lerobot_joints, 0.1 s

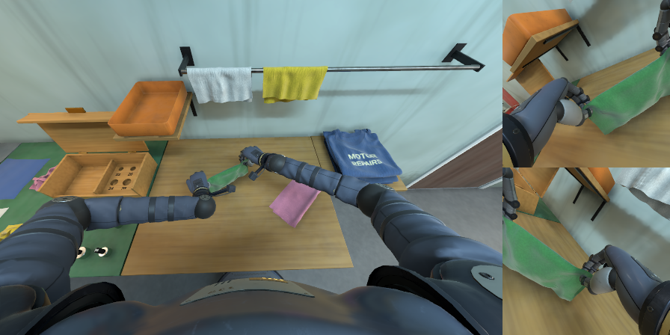R joints 45 25 -75 78 22 -19 38, 606 6 919, 26 30 -92, 74 55 39, 1, tips 16 42 122, 21 57 125, 4 58 124, -12 54 121, -28 55 109. L joints 50 38 -100 108 -12 -90 118, 502 179 920, 39 10 -92, -83 -39 -39, 0, tips 16 -42 123, 21 -56 125, 4 -55 125, -13 -49 121, -28 -53 109. Torso joints 853. Base. Head -3 54. Camera 123 -4 1554, 58 -3 -81, -5 -100 0
{"right_j1.pos": 45.0, "right_j2.pos": 25.2, "right_j3.pos": -74.5, "right_j4.pos": 78.2, "right_j5.pos": 22.3, "right_j6.pos": -19.3, "right_j7.pos": 38.3, "right_grip.pos": 1, "right_thumb_x.pos": 16.1, "right_thumb_y.pos": 41.9, "right_thumb_z.pos": 122.3, "right_index_x.pos": 21.2, "right_index_y.pos": 57.0, "right_index_z.pos": 124.8, "right_middle_x.pos": 4.0, "right_middle_y.pos": 58.5, "right_middle_z.pos": 124.4, "right_ring_x.pos": -12.4, "right_ring_y.pos": 53.8, "right_ring_z.pos": 121.5, "right_little_x.pos": -27.6, "right_little_y.pos": 55.5, "right_little_z.pos": 109.4, "left_j1.pos": 49.7, "left_j2.pos": 38.4, "left_j3.pos": -99.9, "left_j4.pos": 108.4, "left_j5.pos": -11.6, "left_j6.pos": -90.2, "left_j7.pos": 118.0, "left_grip.pos": 0, "left_thumb_x.pos": 15.7, "left_thumb_y.pos": -42.5, "left_thumb_z.pos": 122.8, "left_index_x.pos": 21.2, "left_index_y.pos": -56.5, "left_index_z.pos": 125.2, "left_middle_x.pos": 3.9, "left_middle_y.pos": -55.0, "left_middle_z.pos": 124.8, "left_ring_x.pos": -12.7, "left_ring_y.pos": -49.4, "left_ring_z.pos": 121.3, "left_little_x.pos": -27.7, "left_little_y.pos": -52.8, "left_little_z.pos": 109.2, "t1.pos": 852.6, "forward.pos": 0.0, "left.pos": 0.0, "turn_left.pos": 0.0, "pan.pos": -2.8, "tilt.pos": 54.5}

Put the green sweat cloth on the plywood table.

{"right_j1.pos": 38.1, "right_j2.pos": 27.1, "right_j3.pos": -70.0, "right_j4.pos": 80.3, "right_j5.pos": 15.8, "right_j6.pos": -16.1, "right_j7.pos": 38.9, "right_grip.pos": 0, "right_thumb_x.pos": 16.1, "right_thumb_y.pos": 48.1, "right_thumb_z.pos": 120.5, "right_index_x.pos": 20.8, "right_index_y.pos": 52.3, "right_index_z.pos": 123.6, "right_middle_x.pos": 4.1, "right_middle_y.pos": 56.9, "right_middle_z.pos": 124.0, "right_ring_x.pos": -12.5, "right_ring_y.pos": 54.3, "right_ring_z.pos": 121.5, "right_little_x.pos": -27.6, "right_little_y.pos": 55.5, "right_little_z.pos": 109.4, "left_j1.pos": 47.1, "left_j2.pos": 35.2, "left_j3.pos": -103.3, "left_j4.pos": 106.7, "left_j5.pos": -16.2, "left_j6.pos": -94.0, "left_j7.pos": 121.5, "left_grip.pos": 0, "left_thumb_x.pos": 16.7, "left_thumb_y.pos": -50.5, "left_thumb_z.pos": 119.8, "left_index_x.pos": 20.6, "left_index_y.pos": -49.8, "left_index_z.pos": 122.8, "left_middle_x.pos": 4.1, "left_middle_y.pos": -52.5, "left_middle_z.pos": 123.7, "left_ring_x.pos": -12.6, "left_ring_y.pos": -49.0, "left_ring_z.pos": 121.3, "left_little_x.pos": -27.6, "left_little_y.pos": -52.8, "left_little_z.pos": 109.2, "t1.pos": 852.1, "forward.pos": 0.2, "left.pos": 0.0, "turn_left.pos": 0.0, "pan.pos": -2.7, "tilt.pos": 54.5}
